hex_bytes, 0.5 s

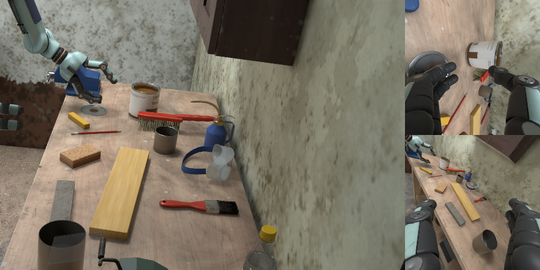R -366 488 956, 68 31 67, 73 -41 -55, 152, tips 0 -92 177, 15 90 178, -15 90 178. L -248 698 1747, 84 53 8, 53 -85 5, 68, tips 0 46 177, 15 -44 178, -15 -44 178. Camera 1672, 7 43 90, 99 -17 0

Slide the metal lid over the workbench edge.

8008008008008008000008008008008008008008008008008046D695B8008008008DB800800800800800800800800800
